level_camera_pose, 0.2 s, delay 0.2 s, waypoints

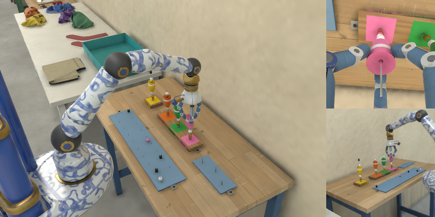R 80 828 1124, -3 100 -1, -7 1 100, 32, tips 0 -24 146, 20 12 147, -21 12 147. Base. Camera 979, -3 57 82, 100 5 0
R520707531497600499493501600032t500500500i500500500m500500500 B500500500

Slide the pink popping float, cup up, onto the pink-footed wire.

R520710531499600499493501600038t500496500i503502500m498501500
